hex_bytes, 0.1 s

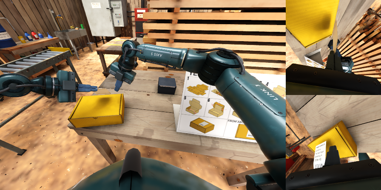R -133 300 393, -43 90 -5, 87 40 -29, 0. L -217 257 335, 65 50 57, -7 -71 71, 0. Base. Camera 450, 0 66 75, 100 0 0

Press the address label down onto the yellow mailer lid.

8027F080E800800800FFB8427A28387F980A7F9FFF800800800
